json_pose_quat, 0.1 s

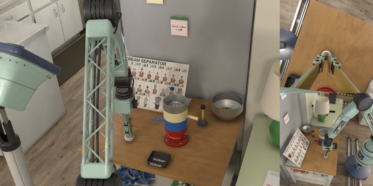R 671 -98 792, 0 0 -100, 97 -24 0, 12. Base. Camera -825 -172 1992, 84 0 -54, -6 -100 -8
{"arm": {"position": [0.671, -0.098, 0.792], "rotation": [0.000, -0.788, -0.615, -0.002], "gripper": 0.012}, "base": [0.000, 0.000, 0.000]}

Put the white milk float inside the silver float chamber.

{"arm": {"position": [0.671, -0.100, 0.832], "rotation": [0.001, -0.788, -0.615, -0.002], "gripper": 0.009}}
